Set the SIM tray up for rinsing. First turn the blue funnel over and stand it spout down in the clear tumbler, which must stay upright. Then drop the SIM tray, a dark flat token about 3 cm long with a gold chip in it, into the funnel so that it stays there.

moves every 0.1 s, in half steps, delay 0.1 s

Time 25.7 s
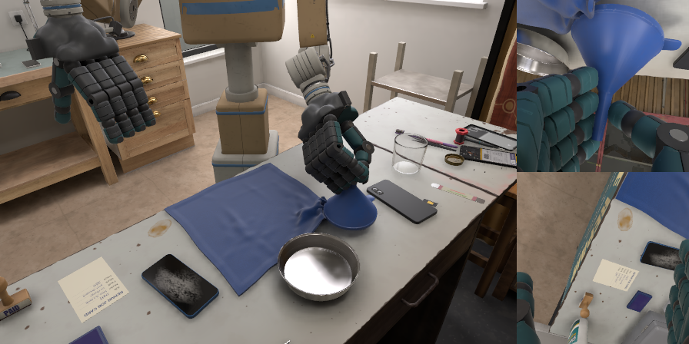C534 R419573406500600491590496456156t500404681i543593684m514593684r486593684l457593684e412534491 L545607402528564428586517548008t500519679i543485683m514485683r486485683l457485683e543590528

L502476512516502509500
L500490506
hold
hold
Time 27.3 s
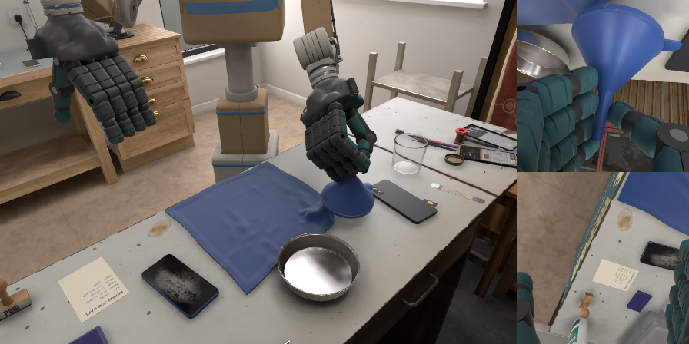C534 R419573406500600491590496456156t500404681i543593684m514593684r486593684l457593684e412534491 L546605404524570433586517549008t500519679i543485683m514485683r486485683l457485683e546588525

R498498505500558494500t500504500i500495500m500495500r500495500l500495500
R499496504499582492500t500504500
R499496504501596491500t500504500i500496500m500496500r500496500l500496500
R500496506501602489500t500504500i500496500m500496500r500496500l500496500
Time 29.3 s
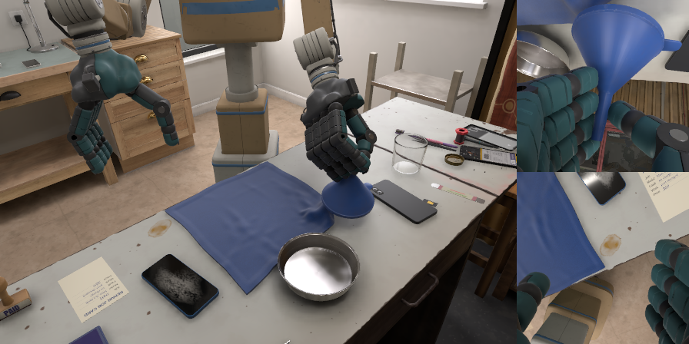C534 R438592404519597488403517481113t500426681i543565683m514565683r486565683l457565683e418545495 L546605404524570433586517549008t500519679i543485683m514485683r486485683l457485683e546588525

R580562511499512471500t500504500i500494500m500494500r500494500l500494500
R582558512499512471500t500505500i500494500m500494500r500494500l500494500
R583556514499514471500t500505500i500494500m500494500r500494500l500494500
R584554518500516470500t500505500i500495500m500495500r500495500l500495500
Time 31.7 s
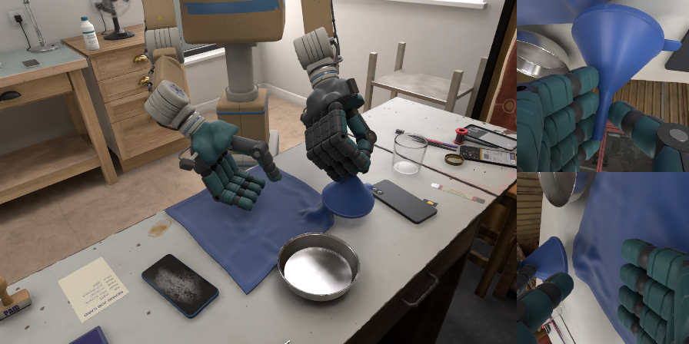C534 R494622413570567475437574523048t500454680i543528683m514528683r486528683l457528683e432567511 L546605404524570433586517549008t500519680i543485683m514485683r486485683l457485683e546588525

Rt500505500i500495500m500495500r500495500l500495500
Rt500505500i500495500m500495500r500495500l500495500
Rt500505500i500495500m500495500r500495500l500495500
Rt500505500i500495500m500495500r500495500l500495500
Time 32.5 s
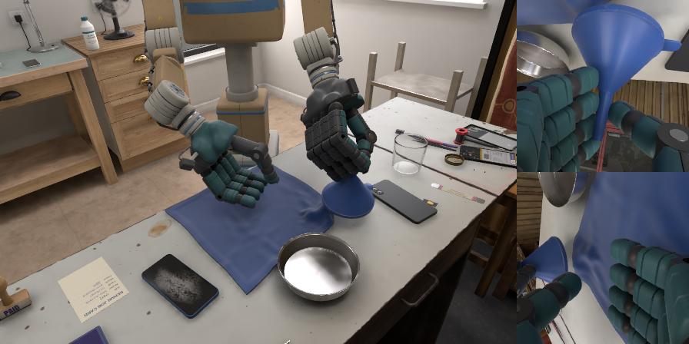C534 R494622413570567475437574523028t500463681i543517683m514517683r486517683l457517683e432567511 L546605404524570433586517549008t500519680i543485683m514485683r486485683l457485683e546588525

Rt500506500i500495500m500495500r500495500l500495500
Rt500506500i500495500m500495500r500495500l500495500
Rt500505500i500495500m500495500r500495500l500495500
Rt500505500i500496500m500496500r500496500l500496500
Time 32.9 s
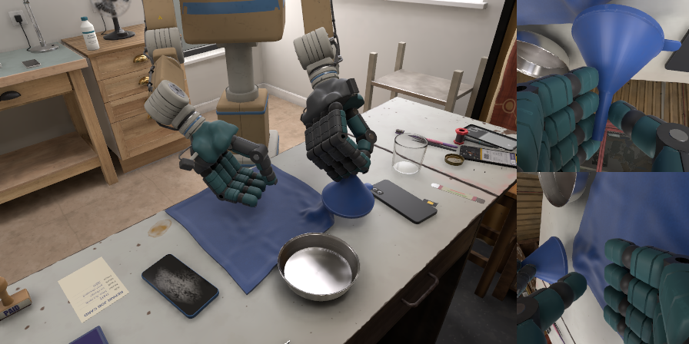C534 R494622413570567475437574523016t500469681i543511683m514511683r486511683l457511683e432567511 L546605404524570433586517549008t500519680i543485683m514485683r486485683l457485683e546588525

R499496504t500505500i500512500m500512500r500512500l500512500
R501502504t500498499i500512499m500512499r500512499l500512499
R504508505t500495500i500518500m500518500r500518500l500518500
R504512505
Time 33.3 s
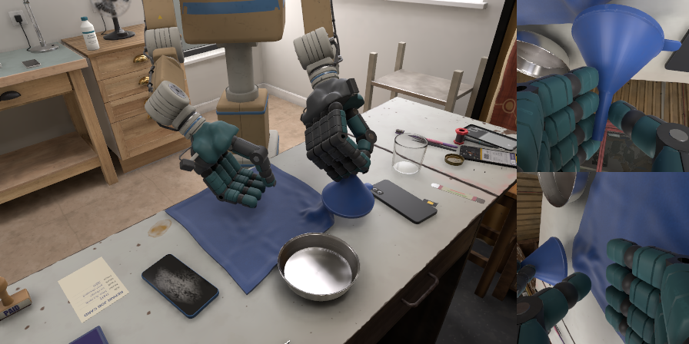C534 R495624413570567475437574523024t500471680i543521683m514521683r486521683l457521683e433567511 L546605404524570433586517549008t500519680i543485683m514485683r486485683l457485683e546588525

R503514503
R501512504
R502510506
R502508506i500501500m500501500r500501500l500501500
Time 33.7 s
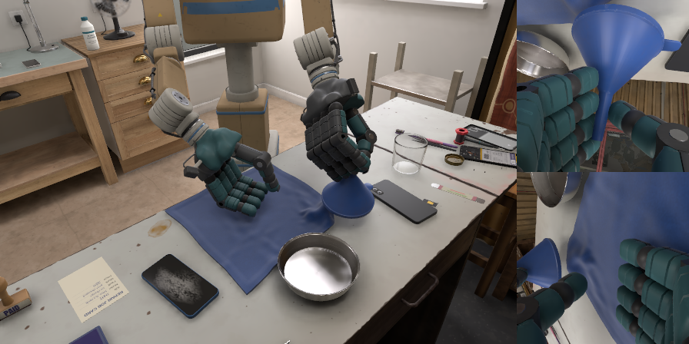C534 R496627412570567475437574523035t500468680i543529684m514529684r486529684l457529684e433565509 L546605404524570433586517549008t500519680i543485683m514485683r486485683l457485683e546588525

R504506505
R502506506
R500504506
R500502506
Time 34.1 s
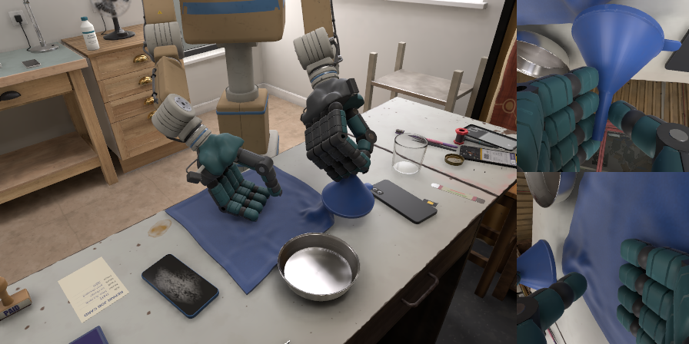C534 R497630412570567475437574523036t500468680i543529684m514529684r486529684l457529684e434562507 L546605404524570433586517549008t500519680i543485683m514485683r486485683l457485683e546588525

R499500509
R499498509
hold
hold
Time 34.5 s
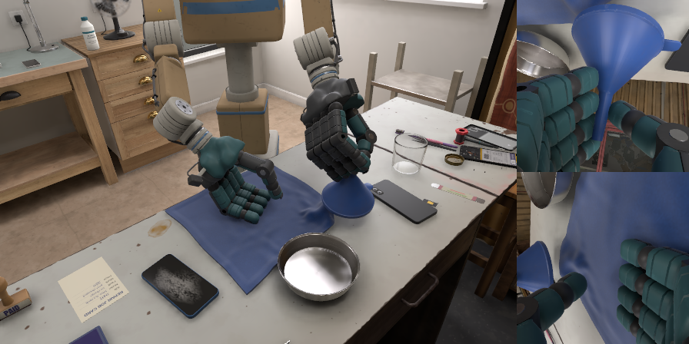C534 R497631411570567475437574523035t500468680i543529683m514529683r486529683l457529683e434561506 L546605404524570433586517549008t500519680i543485683m514485683r486485683l457485683e546588525

hold
R497498510
R497502510
hold
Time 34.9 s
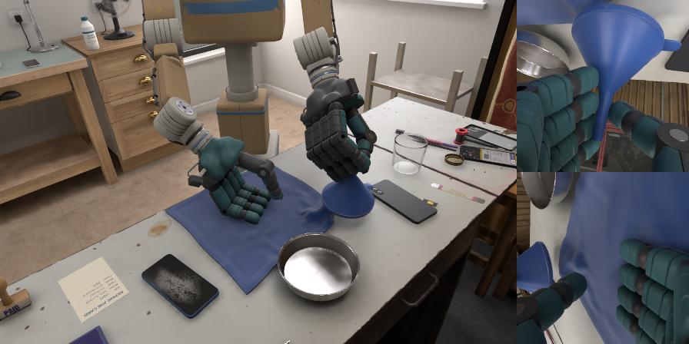C534 R497632411570567475437574523034t500468680i543528683m514528683r486528683l457528683e434560505 L546605404524570433586517549008t500519680i543485683m514485683r486485683l457485683e546588525

R498500511
Ri500502501m500502501r500502501l500502501
Ri500503501m500503501r500503501l500503501
hold
R498502511i500504501m500504501r500504501l500504501
R498506511
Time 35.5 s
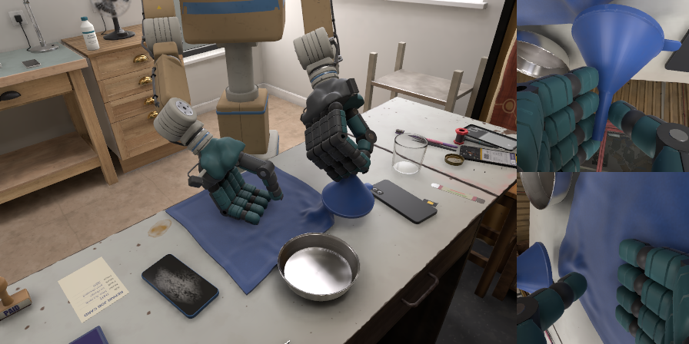C534 R497632411570567475437574523034t500468680i543528683m514528683r486528683l457528683e434559505 L546605404524570433586517549008t500519680i543485683m514485683r486485683l457485683e546588525

hold
R496506514i500505501m500505501r500505501l500505501
hold
hold
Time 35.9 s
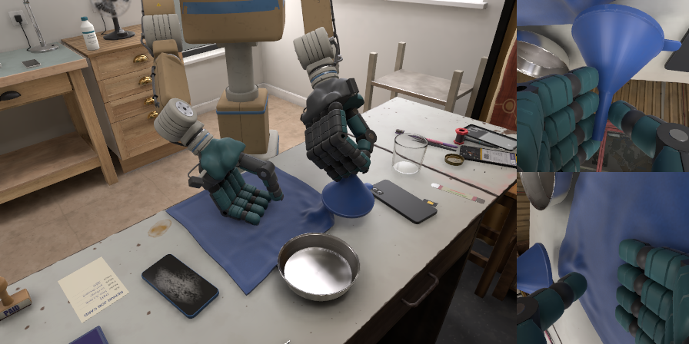C534 R497632411570567475437574523034t500468680i543527683m514527683r486527683l457527683e435557504 L546605404524570433586517549008t500519680i543485683m514485683r486485683l457485683e546588525

Ri500506502m500506502r500506502l500506502 L501494515512502511500
L501492529526504521500
Ri500507502m500507502r500507502l500507502 L505492534529504524500
L503496533531504523500
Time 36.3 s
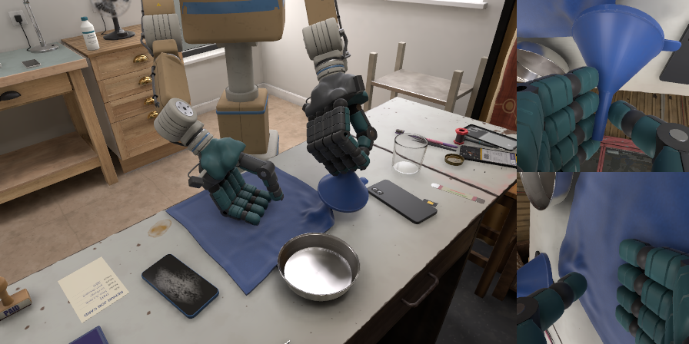C534 R498632411570567475437574523034t500468680i543528683m514528683r486528683l457528683e435557504 L546604409514581443584520550008t500519680i543485683m514485683r486485683l457485683e555584521

Ri500507501m500507501r500507501l500507501 L503498533531504523500
L502500531529504522500
L501500521520504514500
L501496508
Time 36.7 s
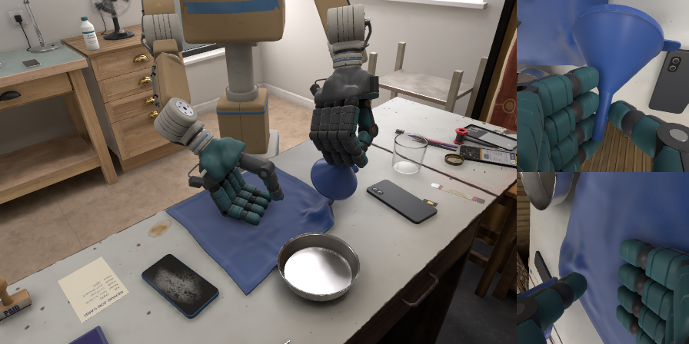C534 R498632411570567475437574523035t500468680i543529683m514529683r486529683l457529683e435557504 L547605414500591459583523551008t500519680i543485683m514485683r486485683l457485683e564579516

Ri500507502m500507502r500507502l500507502
hold
R493508515
R486508515
R479506518
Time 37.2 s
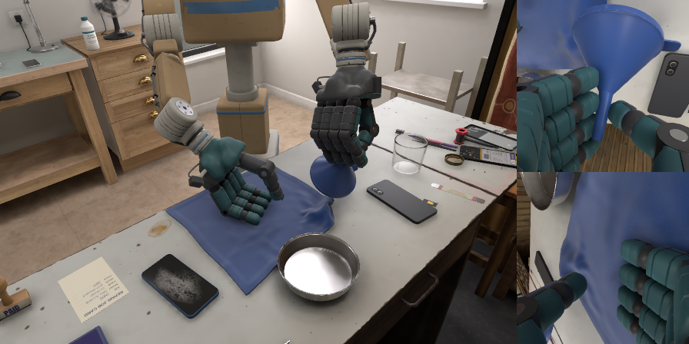C534 R498631411570567475437574523036t500468680i543530684m514530684r486529684l457530684e434558504 L547605415500592460583523551008t500519680i543485683m514485683r486485683l457485683e564578515

R467506520 L497496503
R459508522
R455508522
R454508520
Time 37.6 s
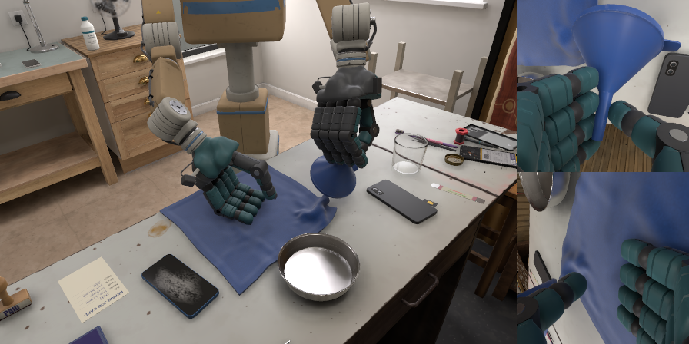C534 R492631412570567474437574523036t500468680i543530684m514530684r486530684l457530684e430565509 L547605415500592460583523551008t500519680i543485683m514485683r486485683l457485683e564578515

R458508519i500505501m500505501l500505501
R465508516r500505501
R477508514
R487508511
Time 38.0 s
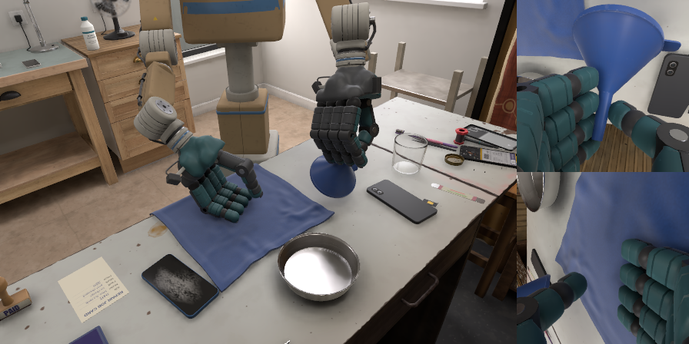C534 R485631414570567474437574523036t500468680i543530684m514530684r486530684l457530684e427569512 L547605415500592460583523551008t500519680i543485683m514485683r486485683l457485683e564578515

hold
Ri500504501m500504501r500504501l500504501
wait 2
R505506509
R517504507i500504500m500504500r500504500l500504500
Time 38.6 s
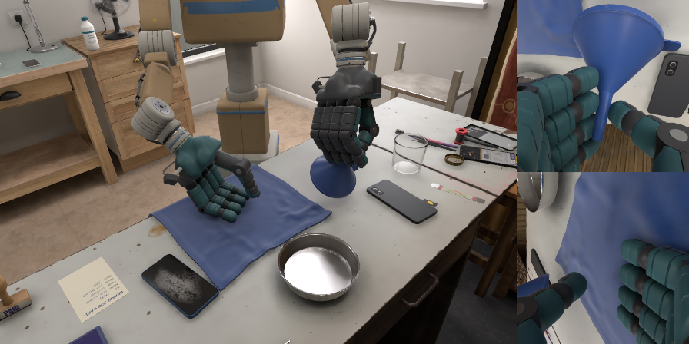C534 R485631414570567474437574523036t500468680i543530684m514530684r486530684l457530684e427568511 L547605415500592460583523551008t500519680i543485683m514485683r486485683l457485683e564578515

R530504507
R534504505
R527504506i500503501m500503501r500503501l500503501
R520502508
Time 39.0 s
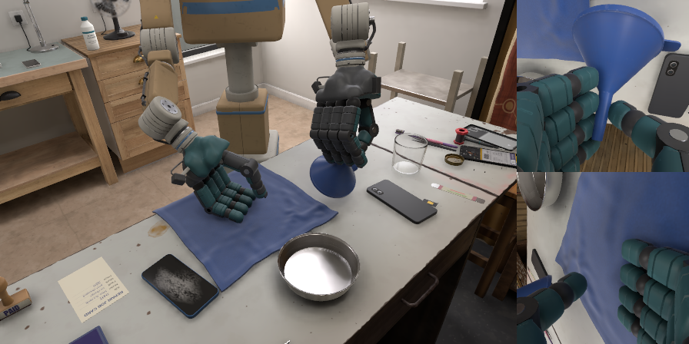C534 R491631413570567475437574523037t500468680i543531683m514531683r486531683l457531683e430565509 L547605415500592460583523551008t500519680i543485683m514485683r486485683l457485683e565578516

R510494509m500502501
R501482510i500502501r500502501l500502501
R495464510
R492448509i500499500m500499500r500499500l500499500
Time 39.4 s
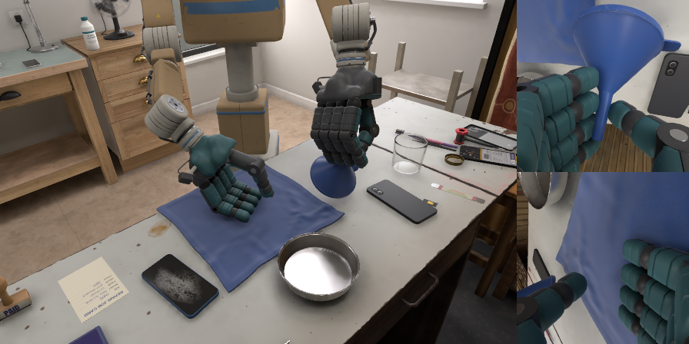C534 R492629413569567475437574524038t500468680i543532684m514532684r486532684l457532684e431568511 L547606414500592460583523552008t500519680i543485683m514485683r486485683l457485683e565578516

R494460506i500497499m500497499r500498499l500497499
Rr500497499
hold
hold
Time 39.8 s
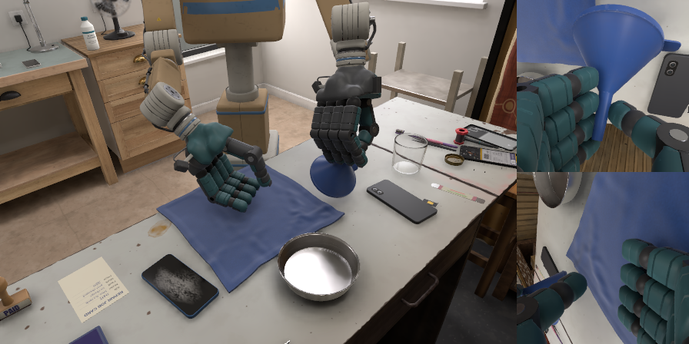C534 R491624413570567475437574523036t500468680i543530683m514530683r486530683l457530683e431568512 L547605415500592460583523551008t500519680i543485683m514485683r486485683l457485683e565578516

hold
hold
R497494510
R495492510
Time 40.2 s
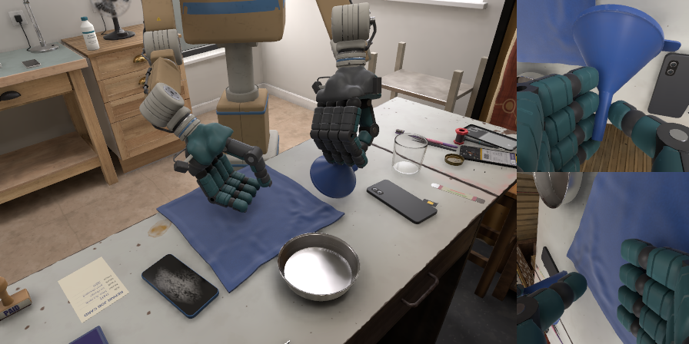C534 R491624413570567475437574523036t500468680i543530683m514530683r486530683l457530683e430569512 L547605414500592460583523551008t500519680i543485683m514485683r486485683l457485683e565578516

R497490510
hold
hold
R499496504
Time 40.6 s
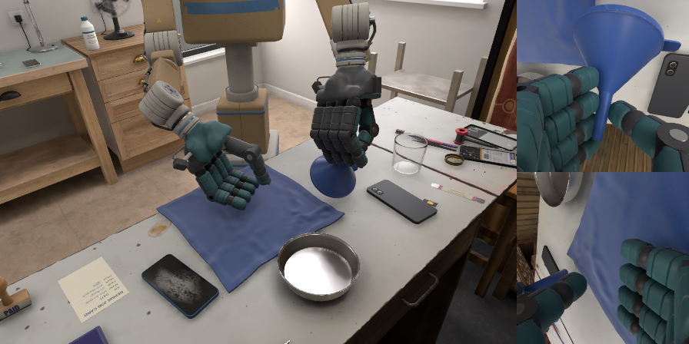C534 R491623414570567475437574523036t500468680i543530683m514530683r486530683l457530683e430570513 L547605415500592460583523551008t500519680i543485683m514485683r486485683l457485683e565578516

hold
R485486505 L499496509506500506500
R466470505 L500498519520502514500
R451462506 L502498525525504519500
R449460507 L503500527529504522500
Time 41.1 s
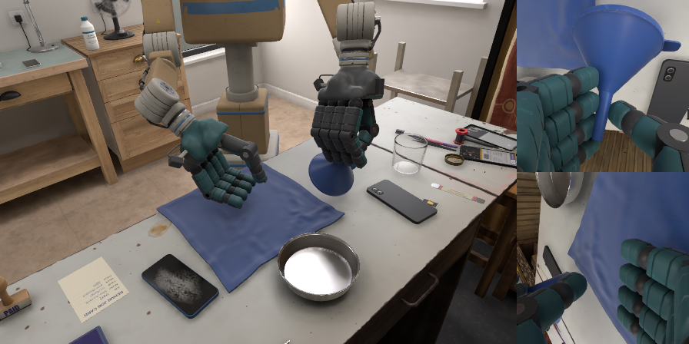C534 R486619414569567474437574523036t500468680i543530683m514530683r486530683l457530683e427571514 L547606417493595469582523553008t500519680i543485683m514485683r486485683l457485683e569574513

R451460504 L503502527529504522500
R451460504 L503504527529504522500
R451460504 L501508529529504522500
R451460504 L501510529529504522500
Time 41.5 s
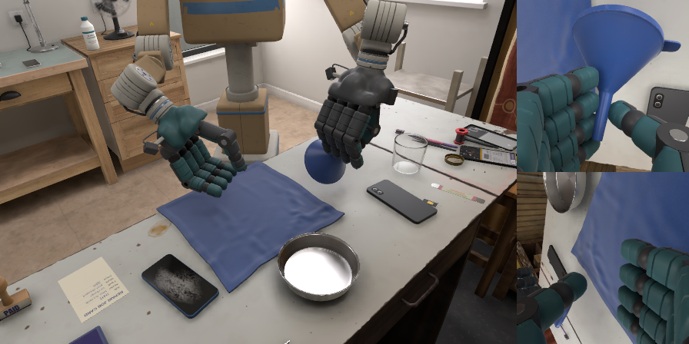C534 R474610414569567474437574523036t500468680i543530683m514530683r486530683l457530683e420572515 L547608423474596493579525556008t500519680i543485683m514485683r486485683l457485683e574568508

R451458504 L500512530529504522500
R449460505 L500514532529504522500
R451460504 L498522532527504523500
R451460504 L498536532526504521500
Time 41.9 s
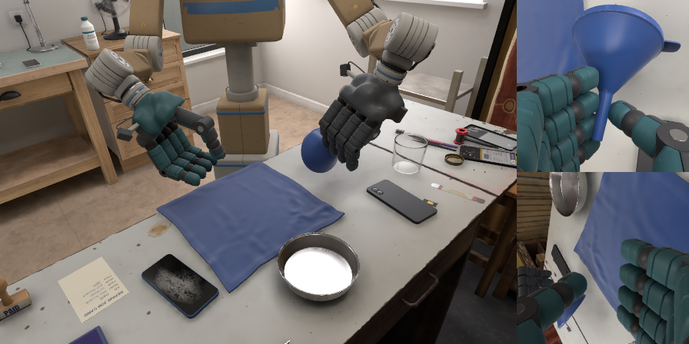C534 R464603415569567474437574523036t500468680i543530683m514530683r486530683l457530683e412571514 L547612429460591512577526558008t500519680i543485683m514485683r486485683l457485683e574563504

R451460504 L499548522522504516500
R451462504 L498552507515502512500
R450460502 L500546494508500506500
R450460502 L502536487
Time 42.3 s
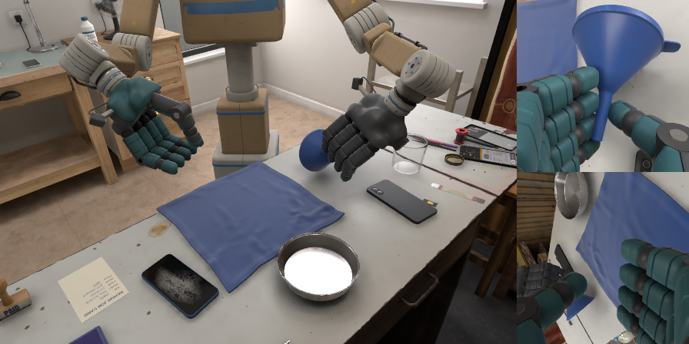C534 R454595415569567474437574523036t500468680i543530683m514530683r486530683l457530683e404569513 L547623432450582526575527561008t500519680i543485683m514485683r486485683l457485683e568557496

R463470504 L499520490
R483484506 L500510500
hold
hold
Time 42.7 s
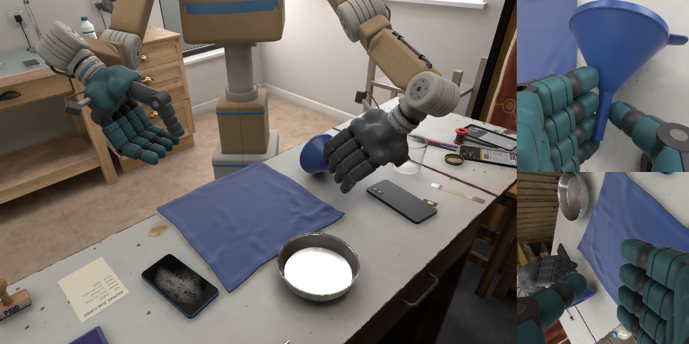C534 R448590415570567475437574523036t500468680i543530683m514530683r486530683l457530683e400568513 L547626429448581528575526561009t500519680i543485683m514485683r486485683l457485683e564550490

hold
L499504504
R498498501
R497498499
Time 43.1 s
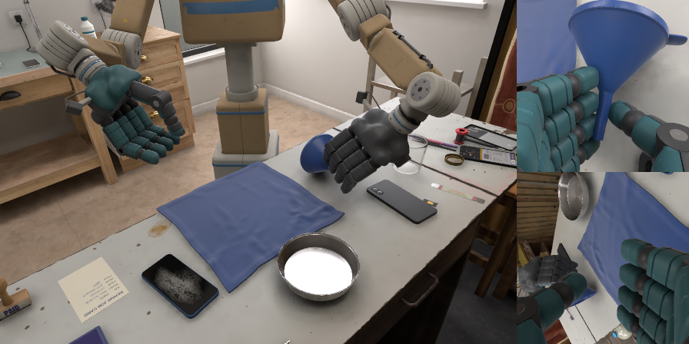C534 R448590415570567475437574523036t500468680i543530683m514530683r486530683l457530683e401567512 L547626429448581528575526561009t500520680i543485683m514485683r486485683l457485683e564550489

R500498500
hold
hold
Lt500487496r500508497l500506498
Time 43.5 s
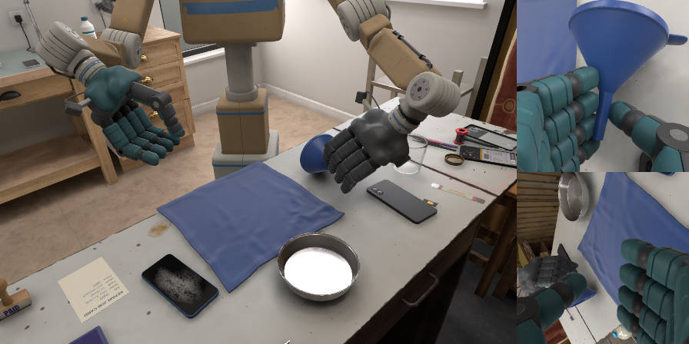C534 R448591414570567475437574523036t500468680i543530683m514530683r486530683l457530683e401567512 L547626429449581528575526561009t500520680i543485683m514485683r486485683l457485683e564550490

Lt500494498i500503499m500504498r500504498l500503499
L499502504t500500499i500499500m500499500r500499500l500499500
Lt500501500
L500498506494500494500t500501500i500498500m500498500r500498500l500498500
L500488506489500491500t500501500i500498500m500498500r500498500l500498500
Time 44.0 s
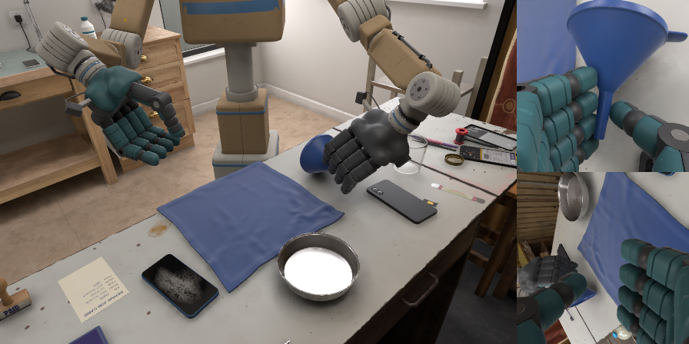C534 R448591414570567475437574523036t500468680i543530683m514530683r486530683l457530683e401567512 L548627429449582528575526561013t500522680i543483683m514483683r486483683l457483683e565552491

L498476513483502489500t500503500i500497500m500497500r500497500l500497500
L496466518481502487500t500509500i500491500m500491500r500491500l500491500
L494462519478502484500t500515500i500484500m500486500r500485500l500486500
L495458516475504483500t500518500i500484500m500485500r500484500l500485500
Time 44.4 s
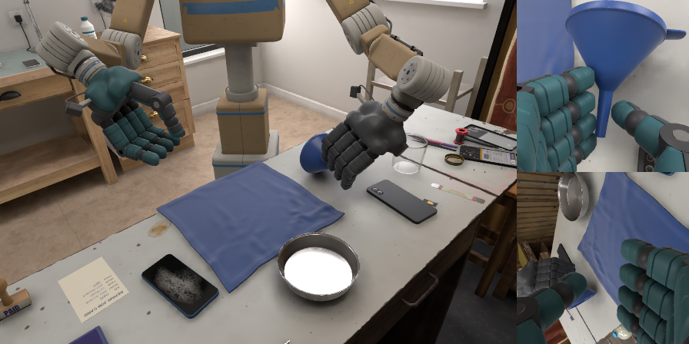C534 R448591415570567475437574523036t500468680i543530683m514530683r486530683l457530683e401567512 L548622430457589518578526557024t500526681i543477683m514477683r486477683l457477683e572565504

L495456516473504482500t500519500i500483500m500483500r500483500l500483500
L494458521473504482500t500520500i500481500m500481500r500481500l500481500
L494466525473504482500t500521500i500480500m500480500r500480500l500480500
L493474530472504480500t500521500i500480500m500480500r500480500l500480500
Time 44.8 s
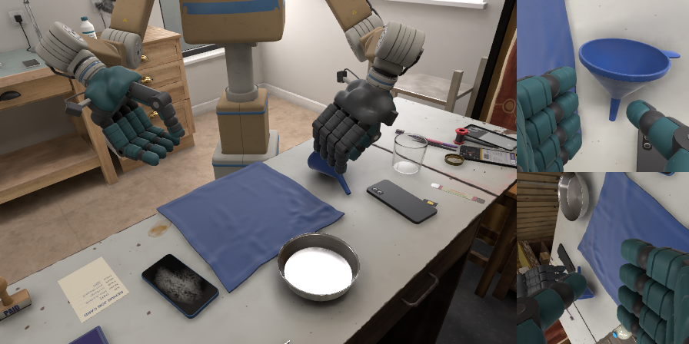C534 R448591414570567475437574523036t500468680i543530683m514530683r486530683l457530683e401567512 L547613434472596497584525548071t500549681i543452684m514452684r486452684l457452684e577573516

L493480534472504480500t500521500i500481500m500481500r500481500l500481500
L491486537473504482500t500521499i500482500m500482500r500482500l500482500
L489492537473504482500t500521499i500484500m500484500r500484500l500484500
L490498539472504480500t500521499i500487500m500487500r500487500l500487500
